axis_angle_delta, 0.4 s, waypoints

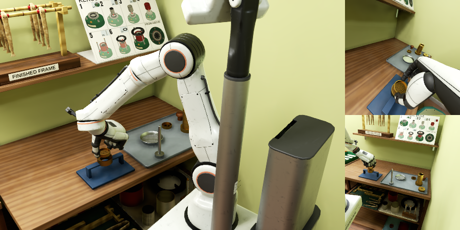R 587 -22 116, 32 0 -95, 5 -100 2, 27, tips 21 34 176, 21 101 178, 9 64 89, -15 61 79, -31 60 72. Base. Camera -371 759 923, 54 -69 -47, -78 -62 2

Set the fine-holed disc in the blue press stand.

position: 0.1 -0.2 -0.6; gripper: 1.2; thumb: 0.1 1.3 -0.3; index: 0.2 -1.3 -0.2; middle: 0.0 0.0 0.0; ring: 0.0 0.1 0.0; little: 0.1 0.0 0.0
